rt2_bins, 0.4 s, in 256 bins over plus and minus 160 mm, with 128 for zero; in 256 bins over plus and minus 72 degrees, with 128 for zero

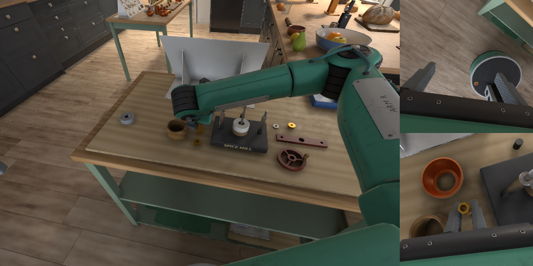R 618 -121 71, 50 -29 -82, -50 -86 0, 17. L 436 420 191, 0 0 -100, 0 -100 0, 110. Base. Camera 133 -15 527, 68 -15 -72, -21 -98 0

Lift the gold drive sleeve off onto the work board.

0 128 128 128 128 128 128 175 128 128 128 128 128 128 0 128 128 128
